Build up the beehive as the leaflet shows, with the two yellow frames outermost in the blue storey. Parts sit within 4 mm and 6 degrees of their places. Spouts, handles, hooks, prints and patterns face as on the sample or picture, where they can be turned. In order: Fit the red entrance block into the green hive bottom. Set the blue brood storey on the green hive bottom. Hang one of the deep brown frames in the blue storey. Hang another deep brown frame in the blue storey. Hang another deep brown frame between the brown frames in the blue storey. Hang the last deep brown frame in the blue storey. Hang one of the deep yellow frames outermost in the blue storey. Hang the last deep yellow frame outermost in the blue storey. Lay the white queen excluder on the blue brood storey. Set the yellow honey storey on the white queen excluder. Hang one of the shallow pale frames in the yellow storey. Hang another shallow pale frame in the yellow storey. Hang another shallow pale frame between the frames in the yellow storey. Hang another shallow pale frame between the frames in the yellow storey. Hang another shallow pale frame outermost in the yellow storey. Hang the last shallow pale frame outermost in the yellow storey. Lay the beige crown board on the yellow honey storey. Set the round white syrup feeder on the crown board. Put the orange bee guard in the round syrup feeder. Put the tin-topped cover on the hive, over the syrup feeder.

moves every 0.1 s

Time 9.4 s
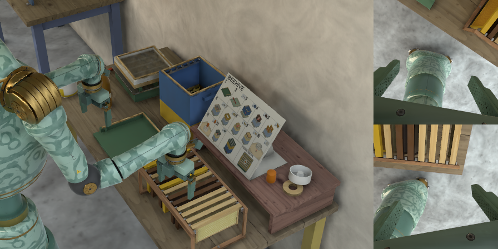C539 R495836584501600500577500436109e432792550 L424826657499600499577500436110e355784639

hold
hold
R501500499499498499500
R504501497498494497500
R507501495496490494500
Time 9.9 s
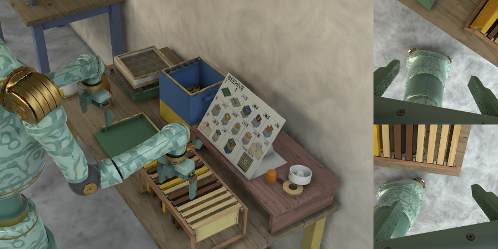C539 R497836583504600498580496440109e432792549 L424826657499600499577500436110e355783639

R510501494494487492500
R513501493492484491500
R516501493490480489500e497501498
R519499493488475487500e495501498
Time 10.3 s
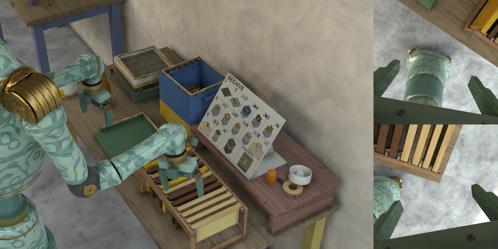C539 R502837580517598490589480460109e431793548 L424826657499600499577500436110e355783639

R521497496486471486500e495502496
R523494498484468485500e495502494
R525491501481465484500e495502493
R526486506479461482500e494501493
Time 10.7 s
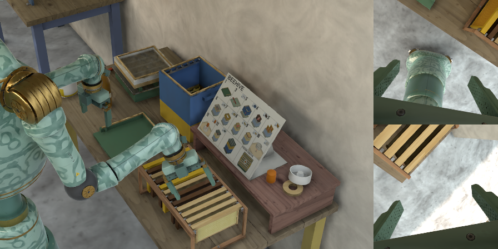C539 R513834580548586482588455518109e429793546 L424826657499600499577500436110e355784639

R524483514476458481500e493501492
R521480522473456480500e493501491
R517477531471455478500e494502491
R512473541470454476500e495501491
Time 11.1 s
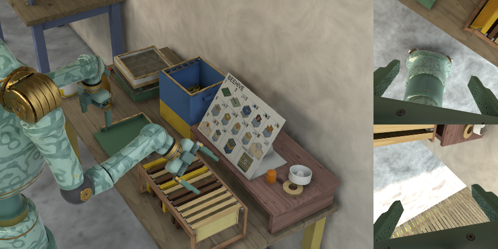C539 R521825590579561493541456580109e427794542 L424826657499600499577500436110e355783639

R506465553471453473500e498500491
R499456566474454470500e503499492
R491446577479455466500e509498494
R483436584484456464500e516496497
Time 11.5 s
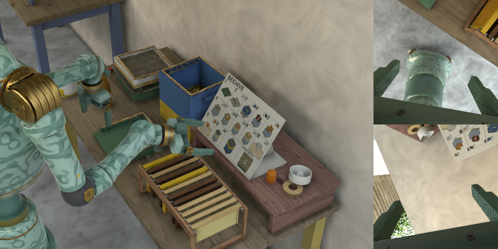C539 R520805619591525534468489594109e428793540 L424826657499600499577500436110e355783639

R475430585486456461500e523494500
R467428581486458457500e528492504
R459430573485460453500e531489507
R452435564484463449500e533487510
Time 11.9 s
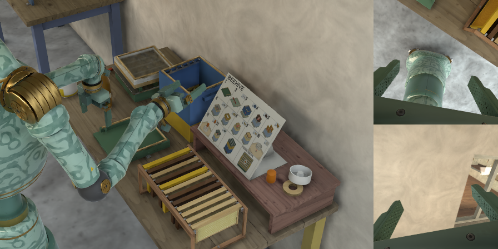C539 R505777651560489579431543559109e439790542 L424826657499600499577500436110e355783639

R446443555485466446500e533485511
R442455544487467444500e533483511
R440468532488468444500e531481510
R440482521489470444500e529480509
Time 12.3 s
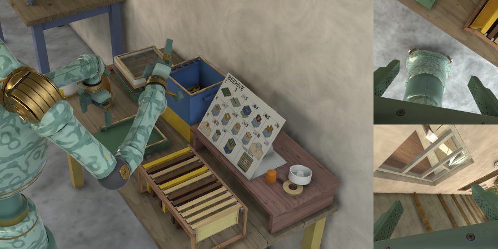C539 R481761668504480598472594520109e453783546 L424826657499600499577500436110e355783639

R445495511490471444500
R452506501491471445500
R462515492492471447500
R473521484492471449500
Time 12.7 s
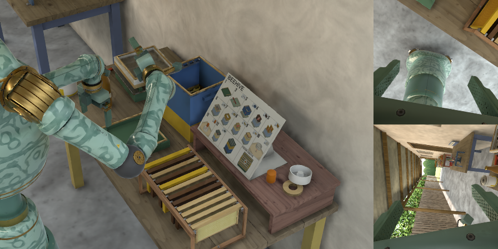C539 R462765668459508591542590511109e463775549 L424826657499600499577500436110e355783639

R484525478493472452500
R495528473493472455500
R505528469492473458500e519478503
R514525467492474461500e516479502
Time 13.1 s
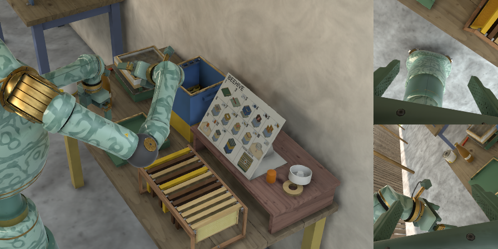C539 R461777656446549569581550529109e472765549 L424826658499600499577500436110e355783639

R520522466492475464500e515479502
R525519466491476467500e514478501
R529515466491478471500e513480500
R530510468491479474500e511482500
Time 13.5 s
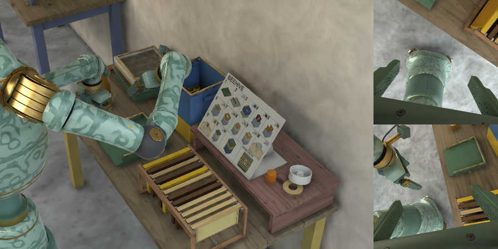C539 R472785642456578544583517553109e478757549 L424826658499600499577500436110e355783639

R530507470491481477500e509484500
R529504472491484480500e508485499
R527501475492486484500e507487499
R524499479493488487500e505489499
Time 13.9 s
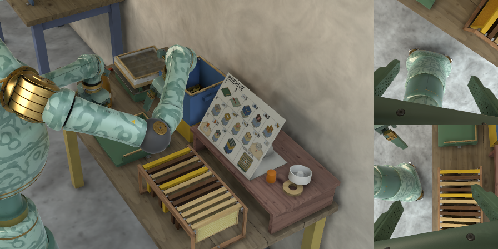C539 R483787631471592526571503570109e481751548 L424826657499600499577500436110e355784639

R520499482494491489500e504491499
R515498486495493491500e503493499
R510499490496495494500
R506499495498497497500 L499499500
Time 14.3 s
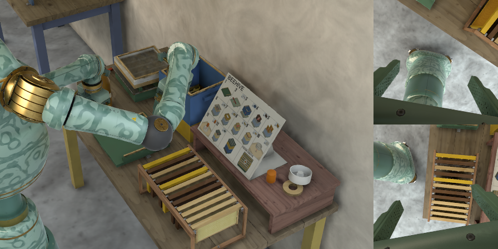C539 R489786626480596517564500577109e482748548 L424826657499600499577500436110e355783639

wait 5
R499499500
hold
hold
hold
Le499500504
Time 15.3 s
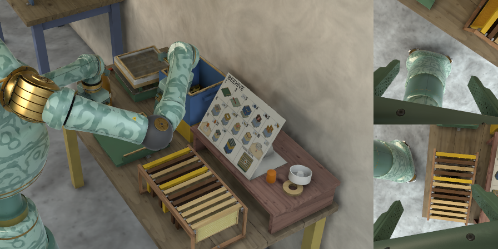C539 R489786626480596517564500577109e482748548 L424826657499600499577500436110e355783639

Le497499511
Le496497517
R499499500
hold
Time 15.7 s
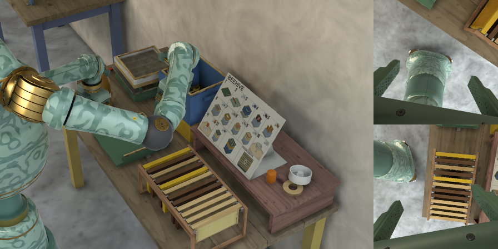C539 R489786626480596517564500577109e482748548 L424826658499600500577500436110e354783644

hold
hold
B501501500
B503503498
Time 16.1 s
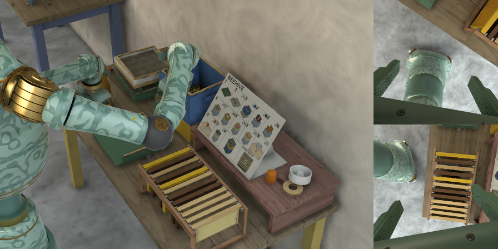C539 R489786626480596517564500577109e482748548 L424826658499600500577500436110e354783644

B505505496
B508508495
L500500500 B510511494
B513514492
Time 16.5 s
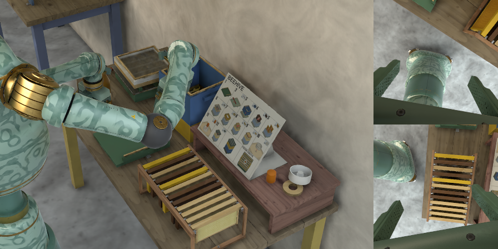C539 R489786628480596517565500576109e482748551 L424826661499600500576500435110e354783648

B516516490
B518519488
B520521487
B522523486
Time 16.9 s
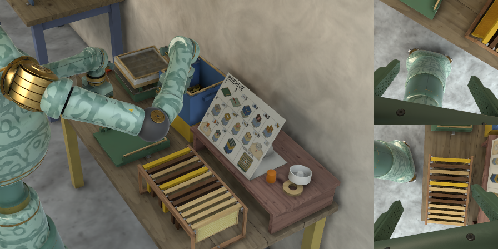C539 R490786634481596518568500574109e479748557 L426826669499600500574500433110e356783659

B524525485
B526527484
B527528483
B528529482
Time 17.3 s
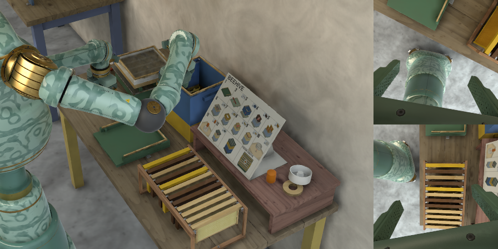C539 R491786644481596519571500570109e477748567 L428826681499600500571500429110e358783674

B530530481
B531531481
B531532481
B531532480
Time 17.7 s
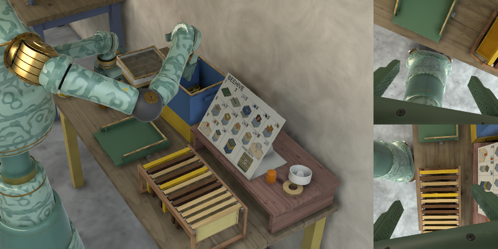C539 R493786653482596520574500567109e475748578 L432826694499600500567500426110e362783692

B532533480
B532533480
B531532480
B530531481
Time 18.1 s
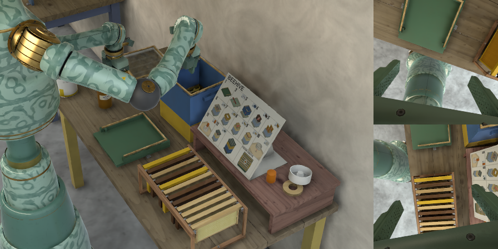C539 R495786666484596521579500562109e473748591 L438826710499600500562500422110e367783711

B530530481
B529529482
B528528483
B526527484
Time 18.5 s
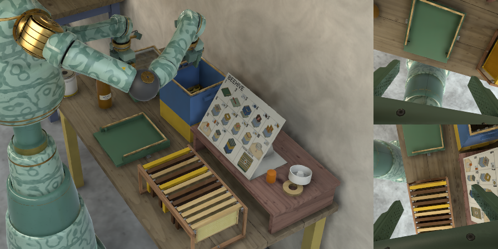C539 R498786676485596522582500558109e472748602 L443826723499600500558500419110e372783727

B524526484
B522523486
B520521487
B518519489
